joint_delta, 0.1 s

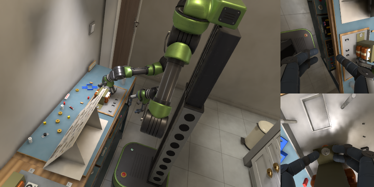R joints -30 -3 87 -31 -54 -128, 455 -58 37, 1 0 -100, -98 18 -1, 27, tips 0 -25 130, 12 19 130, -12 19 131. L joints -92 -44 125 -61 -77 -94, 219 100 142, 35 0 -94, 90 -27 33, 43, tips 0 30 145, 12 -30 147, -12 -30 147. Torso joints 832. Base. Camera 135 1051 1021, 6 -78 -62, -95 -23 21

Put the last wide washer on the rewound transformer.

R483441580461511537498t500503500i500500500m500500500 L499498514502494490501t500500500i500499500m500500500 B500500500
